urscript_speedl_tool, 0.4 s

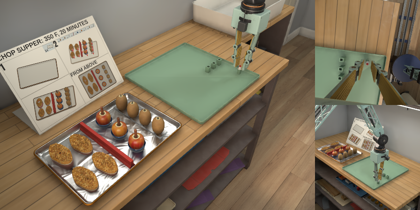R 361 666 1062, 0 100 -1, 71 -1 -71, 30. Camera 728, -1 65 76, 100 1 0

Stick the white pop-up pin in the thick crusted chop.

speedl(in_tool([0.000, 0.000, 0.007, 0.00, 0.00, 0.00]), a=5)
rq_move(212)
